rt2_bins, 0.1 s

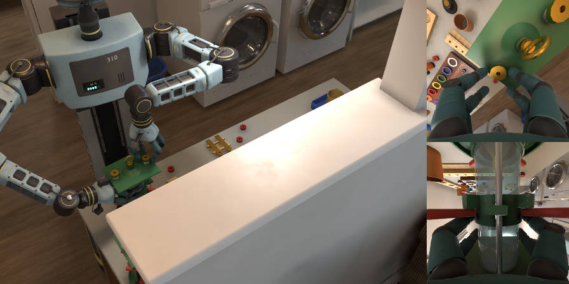R 414 -31 155, -16 95 -27, -99 -17 0, 67, tips 19 -41 130, 19 43 131, -19 39 131, -19 -37 131. L 389 39 241, 0 0 -100, -63 -77 0, 33, tips 19 25 131, 19 -24 131, -19 -23 131, -19 23 131. Base. Camera 1428 -197 1343, -64 29 -71, 42 91 -2

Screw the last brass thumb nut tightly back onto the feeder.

0 128 128 128 128 128 128 135 128 128 128 128 128 128 128 128 128 128 128 128 128 128 128 128 128 133 198 128 128 128 128 128 128 128 128 128 128 128 128 128 128 128
